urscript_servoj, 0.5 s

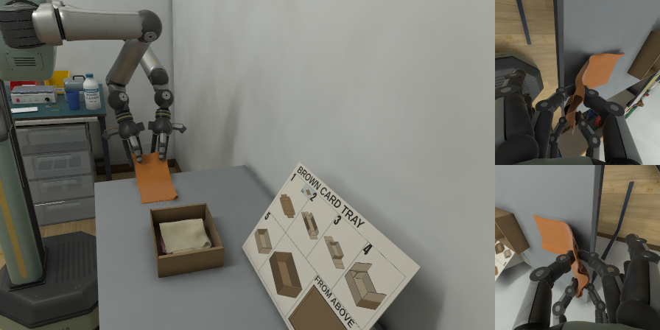R joints 96 -2 -142 120 -75 -14 118, 363 -226 73, 18 -54 -82, 0 84 -55, 0, tips 0 -10 146, 23 79 145, 0 7 148, -23 84 143. L joints 84 -6 -122 74 -25 18 -95, 446 -227 75, -19 -54 -82, 0 -83 55, 0, tips 0 9 146, 23 -83 143, 0 -7 149, -23 -83 143. Torso joints 795. Base. Camera 224 -1444 670, 39 80 -45, 91 -40 8
servoj([1.6755, -0.0402, -2.4857, 2.1014, -1.3140, -0.2374, 2.0608]) # right
rq_move(255) # right
set_thumb([0.000, -0.010, 0.146]) # right
set_index([0.023, 0.079, 0.145]) # right
set_middle([0.000, 0.007, 0.148]) # right
set_ring([-0.023, 0.084, 0.143]) # right
servoj([1.4732, -0.1073, -2.1352, 1.2915, -0.4413, 0.3064, -1.6562]) # left
rq_move(255) # left
set_thumb([0.000, 0.009, 0.146]) # left
set_index([0.023, -0.083, 0.143]) # left
set_middle([0.000, -0.007, 0.149]) # left
set_ring([-0.023, -0.083, 0.143]) # left
set_torso([0.795])
set_base([0.000, 0.000, 0.0000])

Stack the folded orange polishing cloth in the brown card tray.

servoj([1.9008, 0.1703, -2.3860, 2.3377, -1.2308, -0.2317, 2.0180]) # right
set_thumb([0.000, 0.003, 0.140]) # right
set_index([0.023, 0.077, 0.145]) # right
set_middle([0.000, -0.012, 0.139]) # right
set_ring([-0.023, 0.078, 0.145]) # right
servoj([1.6668, -0.1906, -2.0845, 1.3175, -0.6552, 0.4147, -1.5299]) # left
set_thumb([0.000, -0.004, 0.141]) # left
set_index([0.023, -0.078, 0.145]) # left
set_middle([0.000, 0.013, 0.139]) # left
set_ring([-0.023, -0.081, 0.144]) # left
set_base([0.000, 0.000, 0.0003])
